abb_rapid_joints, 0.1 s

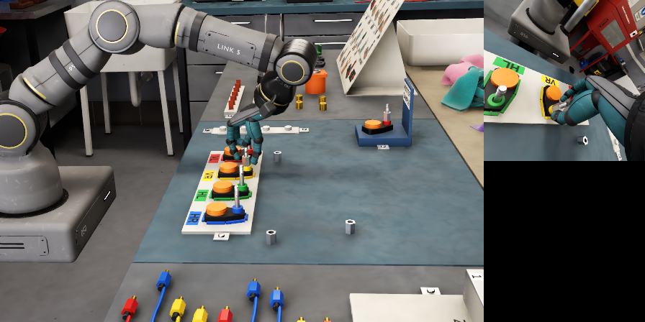R joints -11 46 -20 64 30 107 -156, 475 46 44, 0 0 -100, -85 52 0, 14, tips 12 20 105, 13 58 105, 5 36 62. Torso joints 470. Base. Camera 574 -1055 469, -9 93 -37, 100 8 -4
MoveAbsJ [-11.4,45.5,-19.8,63.9,29.7,106.7,-155.6], vmax, fine, tool0;
g_MoveTo 14.3;
Set_thumb [12.5,20.4,104.6];
Set_index [13.1,58.2,105.1];
Set_middle [5.4,36.4,62.4];
Set_torso [470.3];
Set_base [0.0,0.0,0.0];

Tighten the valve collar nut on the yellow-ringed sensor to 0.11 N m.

MoveAbsJ [-10.1,47.2,-13.9,59.7,21.1,109.7,-162.9], vmax, fine, tool0;
g_MoveTo 14.4;
Set_thumb [12.6,20.3,104.6];
Set_index [13.1,58.1,105.0];
Set_middle [5.4,36.6,62.0];
Set_base [-0.1,-0.2,0.0];
